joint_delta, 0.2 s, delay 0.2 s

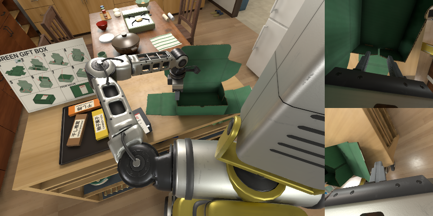R joints 79 58 -86 87 103 -76 23, 478 -270 43, -1 34 -94, 5 -94 -34, 0. L joints 102 35 -107 98 98 -78 -28, 457 140 84, 1 0 -100, -100 -2 -1, 49. Torso joints 399. Base. Camera -43 149 662, 58 8 -81, 7 -100 -5

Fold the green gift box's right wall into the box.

R496491506503508506508501 L492499495496496506497501 B500500500
